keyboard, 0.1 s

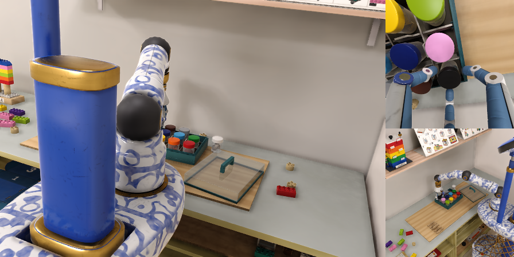R -103 543 1413, 0 100 0, -49 0 87, 55, tips 0 -36 147, 31 18 146, -31 18 147. Base. Camera 625, 3 36 93, 100 -10 0

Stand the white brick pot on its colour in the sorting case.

> d4 r11 s1 q1 z2 thumb 0 -2 0 middle -2 1 0
